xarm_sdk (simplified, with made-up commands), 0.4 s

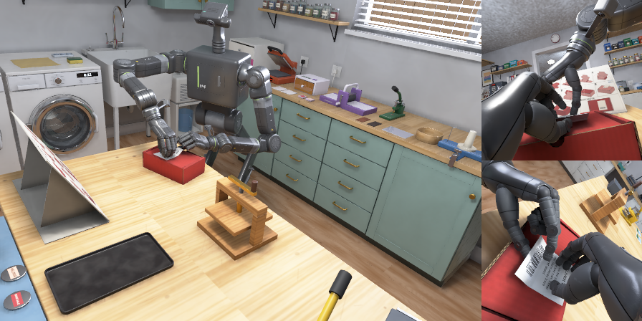R 543 54 866, 8 0 -100, 14 99 1, 26, tips 15 26 124, 21 67 125, 4 68 125, -13 69 122, -27 71 110. L 491 65 875, 66 -64 -39, -55 -5 -83, 8, tips 14 -29 124, 16 -62 125, 7 -44 67, -10 -41 59, -22 -41 54. Base. Camera 1625 811 1522, -83 -33 -46, -41 91 10
right.set_servo_cartesian([543.1, 54.3, 865.8, 179.3, 4.3, 171.7])
right.set_gripper_position(233)
right.move_thumb(15.0, 26.3, 124.0)
right.move_index(21.0, 67.5, 124.9)
right.move_middle(3.9, 67.8, 125.2)
right.move_ring(-12.8, 69.1, 121.6)
right.move_little(-27.4, 71.4, 109.6)
left.set_servo_cartesian([490.9, 64.7, 874.6, -115.2, -22.7, -124.2])
left.set_gripper_position(74)
left.move_thumb(13.7, -29.3, 123.7)
left.move_index(15.6, -61.7, 124.6)
left.move_middle(6.5, -43.7, 67.5)
left.move_ring(-9.9, -41.2, 59.3)
left.move_little(-21.9, -40.7, 53.8)
base.move(0.0, 0.0, 0.0)

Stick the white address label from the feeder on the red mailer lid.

right.set_servo_cartesian([542.4, 52.8, 857.5, 179.7, 4.1, 171.7])
right.set_gripper_position(293)
right.move_thumb(16.0, 23.9, 124.5)
right.move_index(21.1, 74.2, 126.6)
right.move_middle(4.0, 67.4, 125.2)
right.move_ring(-12.9, 69.9, 121.6)
right.move_little(-27.4, 71.3, 109.6)
left.set_servo_cartesian([490.1, 64.3, 874.7, -115.3, -22.8, -124.1])
left.set_gripper_position(105)
left.move_thumb(16.7, -26.1, 123.7)
left.move_index(14.9, -63.1, 125.5)
left.move_middle(6.5, -42.3, 71.6)
left.move_ring(-9.9, -40.8, 64.3)
left.move_little(-21.0, -38.3, 58.3)
base.move(-0.1, -0.1, 0.0)
